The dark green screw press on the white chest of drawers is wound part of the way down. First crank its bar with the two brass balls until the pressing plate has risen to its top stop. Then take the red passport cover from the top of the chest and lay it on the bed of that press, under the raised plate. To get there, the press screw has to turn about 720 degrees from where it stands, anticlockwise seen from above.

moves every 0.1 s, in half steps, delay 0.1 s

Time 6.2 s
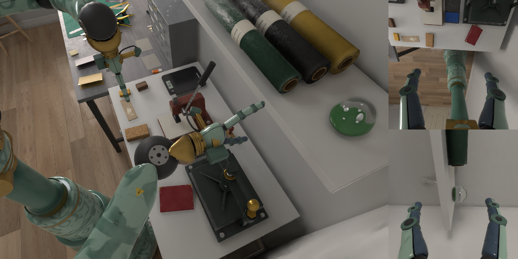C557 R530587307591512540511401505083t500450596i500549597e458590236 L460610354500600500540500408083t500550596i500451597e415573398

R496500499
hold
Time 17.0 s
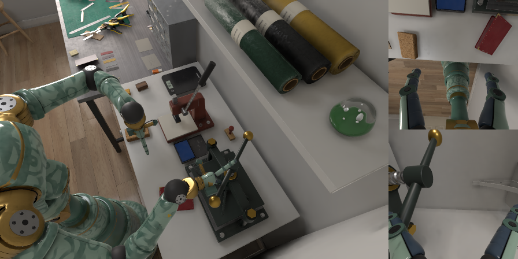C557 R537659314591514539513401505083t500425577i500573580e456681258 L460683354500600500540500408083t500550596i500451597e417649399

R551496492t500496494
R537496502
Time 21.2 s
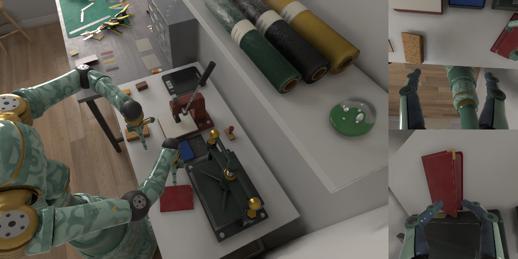C557 R487725334503593463492537592015t500483596i500509594e463668293 L455695366500600500540500408083t500550596i500451597e406653405

R498506493t500497501i500510503
R499522489i500505501
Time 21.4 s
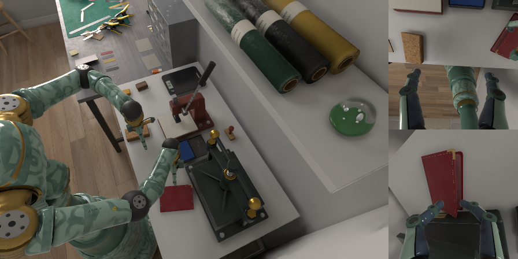C557 R487726334503593463492537592026t500481596i500517596e462669293 L455695366500600500540500408083t500550596i500451597e406653405

R501532485502500501500
R499534485
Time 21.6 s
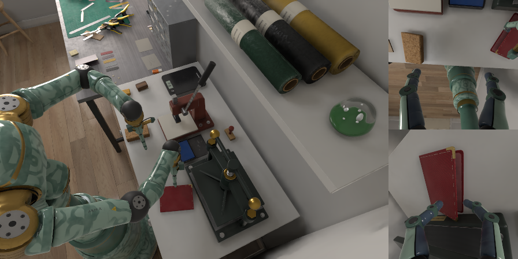C557 R487730332503593463492537593028t500480597i500519597e462670293 L455695366500600500540500408083t500550596i500451597e406653405

R499530485
R498522487
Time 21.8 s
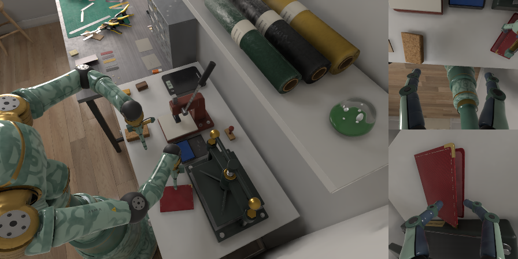C557 R487734331503593463492537593028t500480597i500519597e461671293 L455695366500600500540500408083t500550596i500451597e406653405

R498516482
R500510468
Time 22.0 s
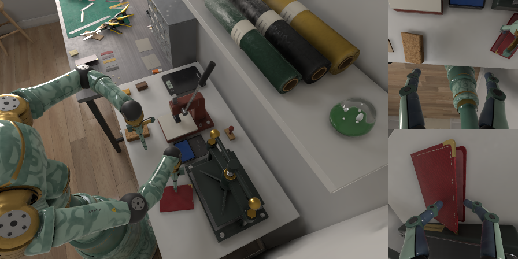C557 R487736329503593463492537593028t500480597i500519597e460672292 L455695366500600500540500408083t500550596i500451597e406653405

R501496466t500505500i500495500
R499478478
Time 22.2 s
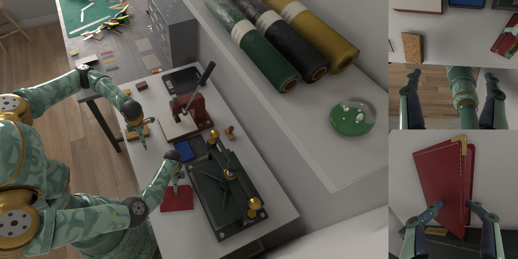C557 R487736326503593463492537593027t500481597i500518597e462673287 L455695366500600500540500408083t500550596i500451597e406653405

R498468487t500505500
R499466489t500504499i500495499
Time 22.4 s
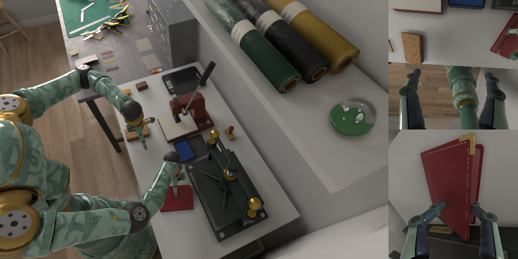C557 R487732324503593463492537593019t500485597i500515597e463672285 L455695366500600500540500408083t500550596i500451597e406653405

R499474491t500514494i500480491
Rt500506498i500491497
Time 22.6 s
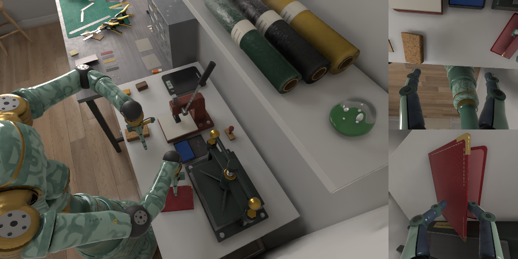C557 R488730324503593463492537593011t500489595i500511595e464671283 L455695366500600500540500408083t500550596i500451597e406653405

R499496497t500498501i500502501
Rt500493503i500509504
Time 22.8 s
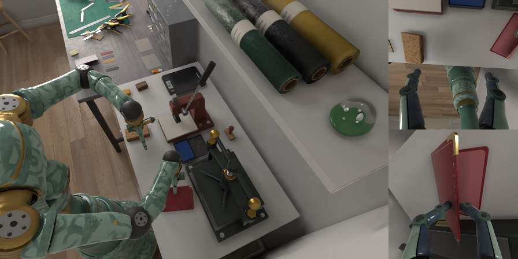C557 R488729324503593463492537593004t500492594i500506594e464671283 L455695366500600500540500408083t500550596i500451597e406653405

Rt500507497i500489495
Rt500522487i500470479
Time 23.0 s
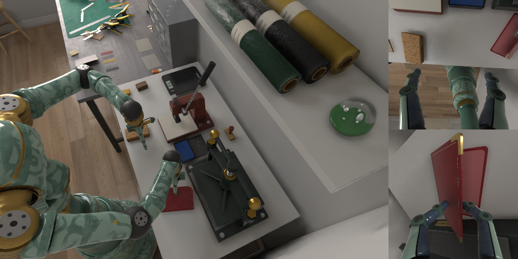C557 R488729324503593463492537593010t500489596i500510596e464671283 L455695366500600500540500408083t500550596i500451597e406653405

Rt500503501i500498501
Rt500501501i500498500
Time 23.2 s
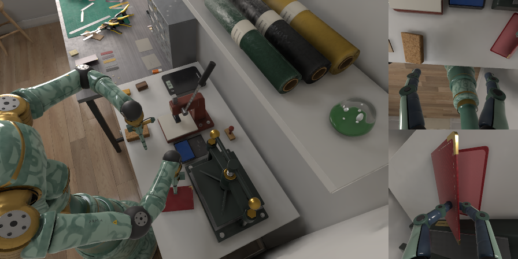C557 R488729324503593463492537593000t500495594i500504594e464671283 L455695366500600500540500408083t500550596i500451597e406653405

Rt500512494i500481488
Rt500523481i500468467
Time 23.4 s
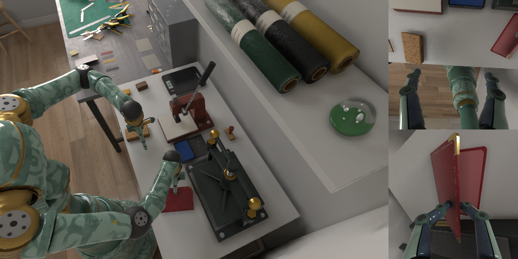C557 R488729324503593463492537593000t500494595i500505595e464671283 L455695366500600500540500408083t500550596i500451597e406653405

Rt500524479i500468464
Rt500524480i500467463
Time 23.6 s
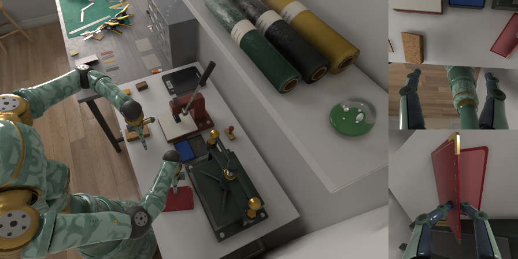C557 R488729324503593463492537593000t500497593i500504595e464671283 L455695366500600500540500408083t500550596i500451597e406653405

Rt500522482
Rt500522483i500467462
hold
R498484493500498500500
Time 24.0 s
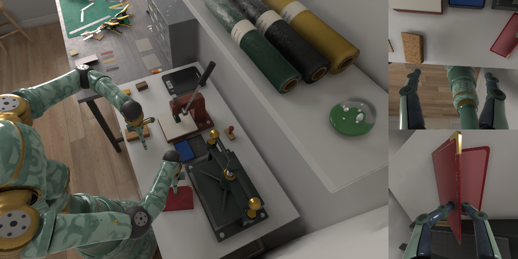C557 R488729324503593463492537593000t500497593i500504595e464671283 L455695366500600500540500408083t500550596i500451597e406653405

R496460486500496500500
R494448481494484498500
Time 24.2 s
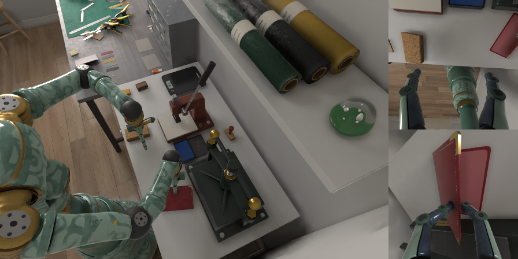C557 R488727323503593463491537593000t500497593i500504595e465670280 L455695366500600500540500408083t500550596i500451597e406653405

R491448478484462497500
R488456479479448495500e517472487
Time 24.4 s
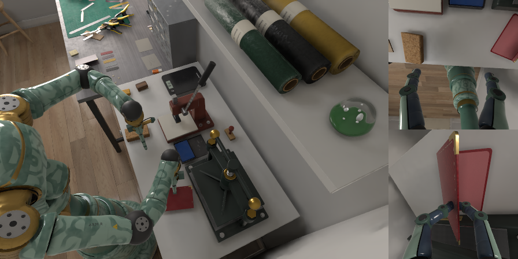C557 R487721321508592461483540590000t500497593i500503594e467667277 L455695366500600500540500408083t500550596i500451597e406653405

R486464480479444493500e520464490
R486468480481442489500e520460490
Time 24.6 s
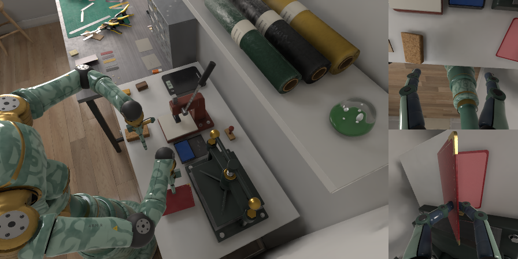C557 R486717318519588456466548581000t500497593i500503594e469664276 L455695366500600500540500408083t500550596i500451597e406653405

R486472480481442487500e520454492
R484476480482444485500e516460491
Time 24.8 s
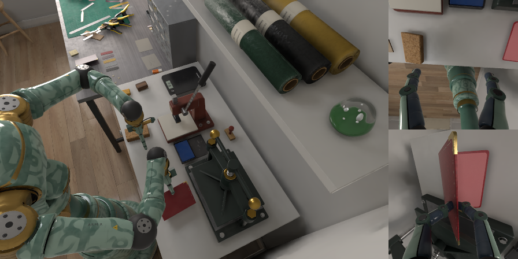C557 R485713316533583455452555568000t500497593i500503594e472659275 L455695366500600500540500408083t500550596i500451597e406653405

R483480477482444483500
R481482474485444482500
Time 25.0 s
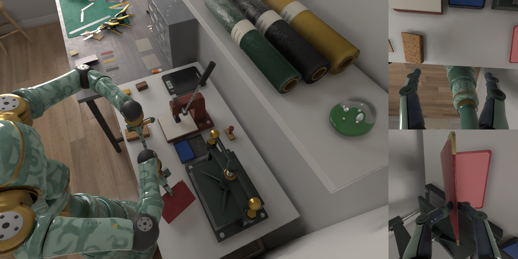C557 R483711314547578458442563552000t500496593i500503594e473655273 L455695366500600500540500408083t500550596i500451597e406653405

R481484474488444481500
R481488474490444480500
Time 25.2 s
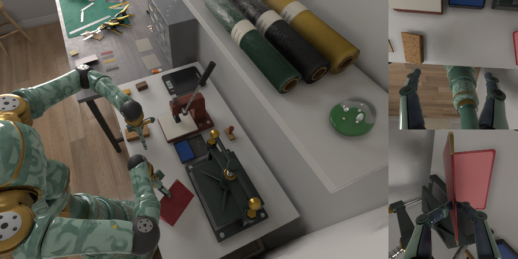C557 R482709312561572466437569535000t500496594i500503594e473653270 L455695366500600500540500408083t500550596i500451597e406653405

R481494470493444478500
R484502467495444477500
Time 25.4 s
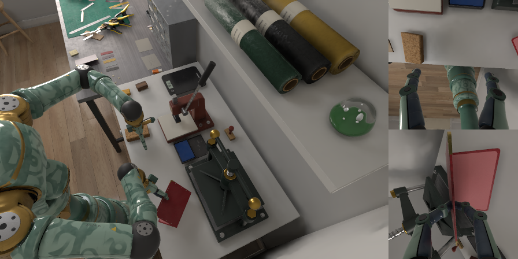C557 R480708309572566478437576519000t500496594i500502594e474652266 L455695366500600500540500408083t500550596i500451597e406653405

R490510469497442478500e494500449
R501520473502442477500t500524480i500469464e484516431
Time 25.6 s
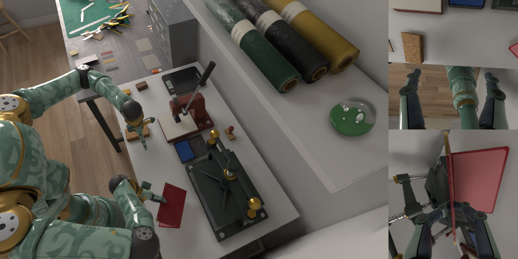C557 R479708306581559494441581504000t500495594i500502594e473651261 L455695366500600500540500408083t500550596i500451597e406653405

R512528479504444476500e474522421
R519530488505450480500e473518431
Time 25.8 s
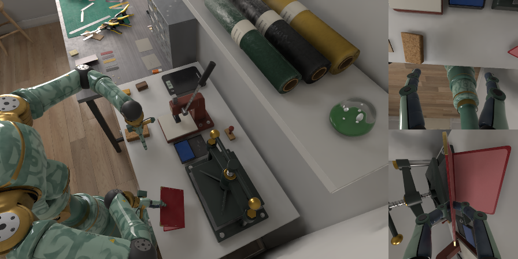C557 R480711303585552513449586493000t500495594i500502594e471654252 L455695366500600500540500408083t500550596i500451597e406653405

R525530494503462484500e478512452
R522522499504476489500e486510474
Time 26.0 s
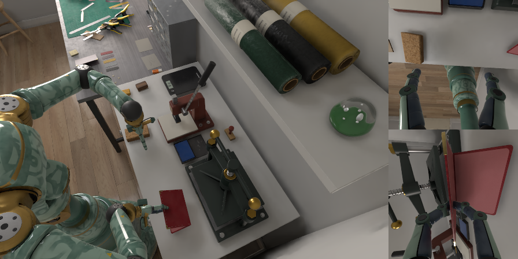C557 R482715302584546529457589485000t500495594i500502593e468655246 L455695365500600500540500408083t500550596i500451597e406653405

R508508501502488494500
R500500500
